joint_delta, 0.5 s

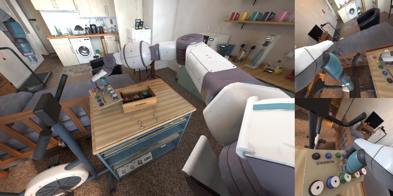R joints 124 52 -110 85 108 -42 -20, 838 -274 183, 1 0 -100, 71 71 0, 10, tips 22 43 153, 33 74 154, 9 73 154. L joints 108 10 -46 83 40 -109 46, 832 -42 491, 0 0 -100, -100 0 0, 119, tips 22 14 152, 30 -130 154, 6 -130 154. Torso joints 469. Camera 180 -63 619, 52 -56 -64, -73 -68 0

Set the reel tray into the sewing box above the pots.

R442526583424651356158490t503525490i498488496m499489495
